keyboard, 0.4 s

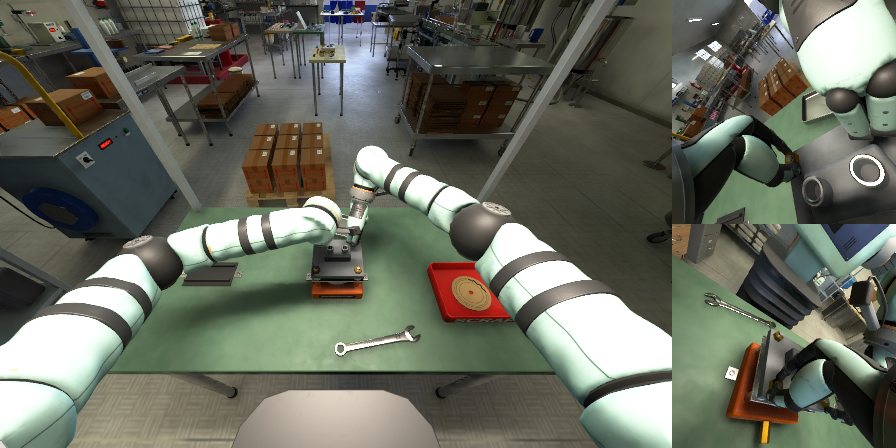R 56 477 386, 1 100 0, -43 0 -90, 6, tips 13 25 104, 13 51 104, 6 37 62. L -50 478 388, 0 100 0, 29 0 -96, 5, tips 13 -26 104, 14 -52 105, 5 -36 61. Base. Head 0 42. Camera 598, 0 73 69, 100 0 0

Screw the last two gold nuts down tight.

R> a1 s2 e43 x6 thumb 1 7 -2 index 1 -6 -2 middle 0 0 -3 L> w1 e42 x5 thumb 0 -5 -2 index 1 4 -2 middle 0 0 -3
